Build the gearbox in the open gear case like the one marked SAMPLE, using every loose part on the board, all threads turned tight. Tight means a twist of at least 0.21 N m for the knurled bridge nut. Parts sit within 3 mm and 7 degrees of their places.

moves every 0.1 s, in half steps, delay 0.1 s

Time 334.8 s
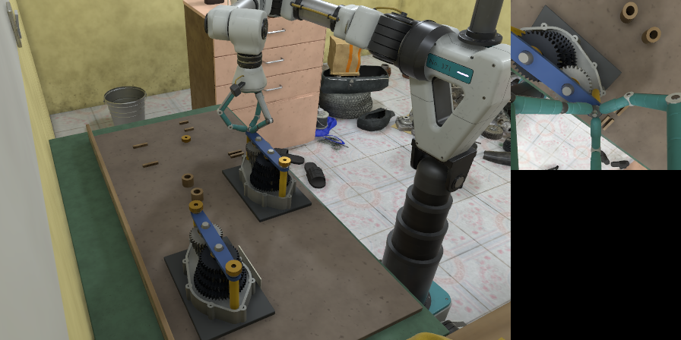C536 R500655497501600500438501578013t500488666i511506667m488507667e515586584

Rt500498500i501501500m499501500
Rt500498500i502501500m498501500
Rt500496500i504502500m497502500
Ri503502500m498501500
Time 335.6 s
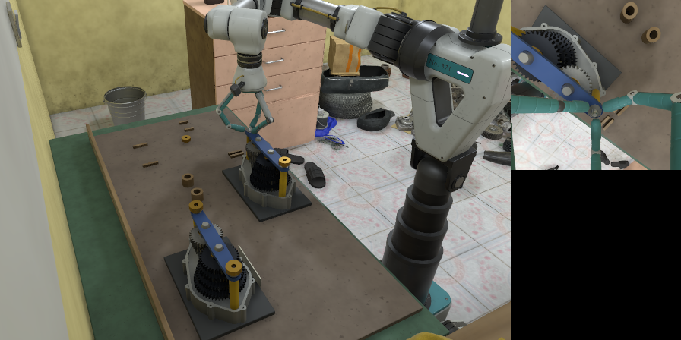C536 R500655497501600500438501578022t500482667i515509667m485509667e515586584

R502458498
R502460498
hold
R504486500
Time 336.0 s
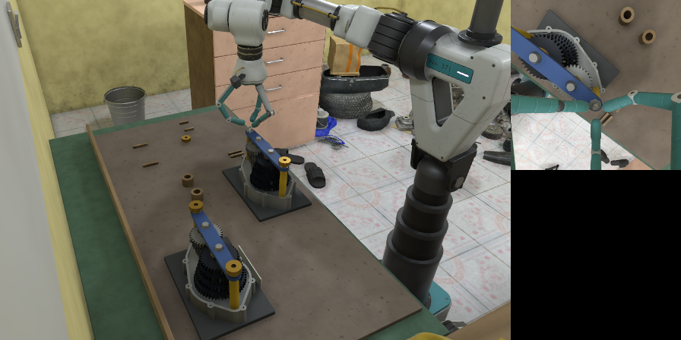C536 R500649497501600500438501578022t500482668i515509667m485509667e515584584

R504494500
hold
hold
hold
R485494511500496502500t500494500i505503500m495503500e511502515
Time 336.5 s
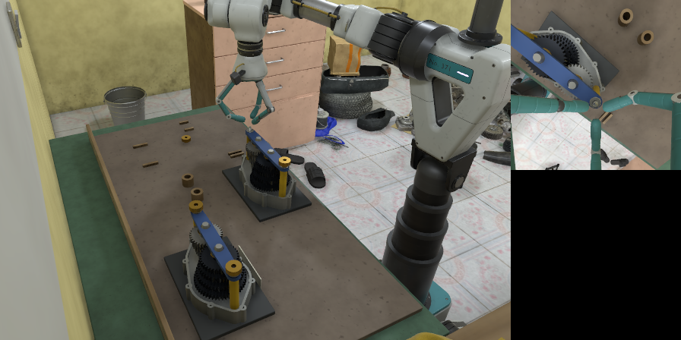C536 R500648497501600500438501578022t500482668i515509667m485509667e515584584

R468494524500492502500t500493500i506503500m494503500e516506523
R443506542500484500500e522512530
R428524555500478500500m498501500
R417544564500472500500
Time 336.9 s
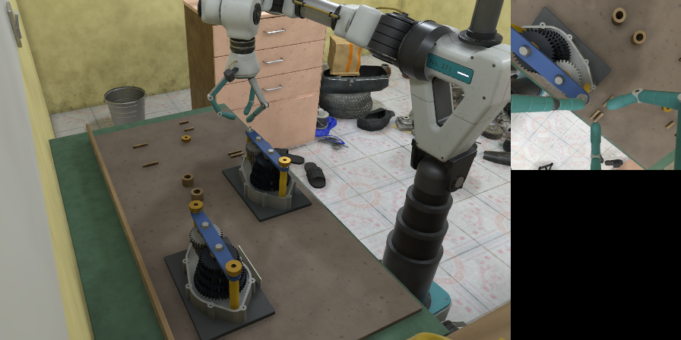C536 R492649503500600499432501573036t500475668i521512667m479512668e518585587

R413558567500468500500
R413566567500464502500
R413568565500462502500
R413570567502462502500
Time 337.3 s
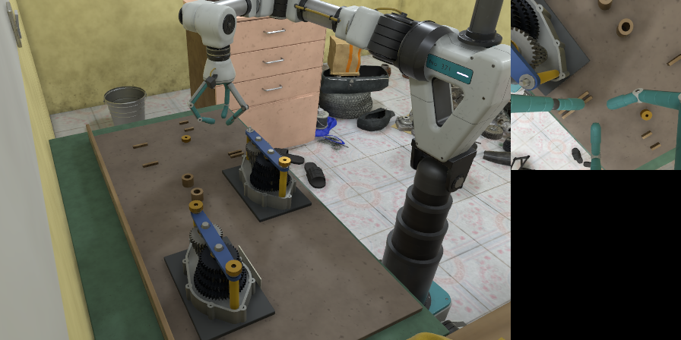C536 R476660514501600499419501558036t500475668i521512667m479512668e521590591

R413568567502464502500
R413568565500464502500
R415566564500466502500e494510496
R423560558500472502500e489504489
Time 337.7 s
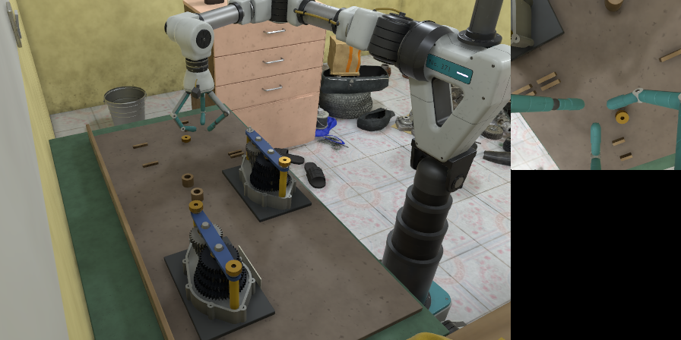C536 R461672525501600499408502540036t500475668i521512667m479512668e521593591

R434550551500478502500
R451536536500484502500
R468524526500488502500
R485512515
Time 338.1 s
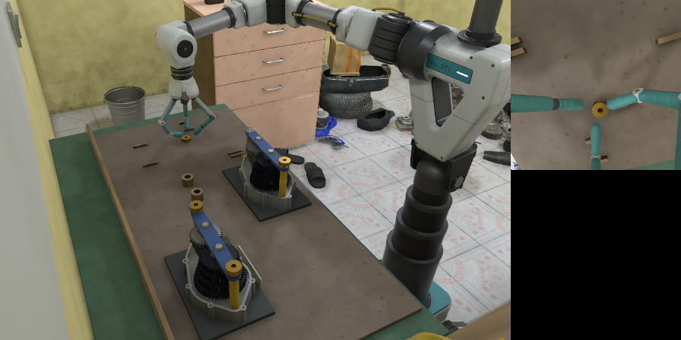C536 R451680533501600499405502530036t500475668i521512667m479512668e519593589

hold
R500498500502500502500
hold
R502496498
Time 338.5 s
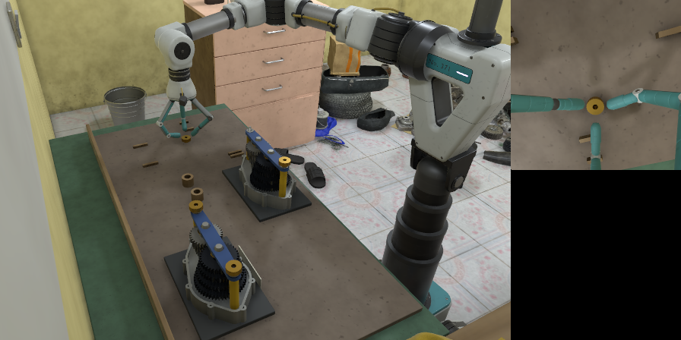C536 R450681534501600500404501529036t500475668i521512667m479512668e519593589

hold
R506506500
R506520498
R506532498
R504532498
